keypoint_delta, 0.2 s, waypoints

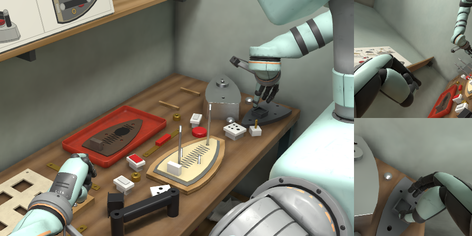R 248 594 1171, -17 97 16, 68 0 73, 40, tips 13 13 104, 20 65 106, 5 65 105. L -134 484 666, 18 53 83, -12 85 -51, 0, tips 18 -37 67, 15 -39 104, 5 -37 62. Base. Camera 650, 1 49 87, 100 -3 0

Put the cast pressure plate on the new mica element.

R501510499497500498503500505t500500500i500499500m500499500 L501500500499499500499499500t500500500i500499501m500500500 B500500500
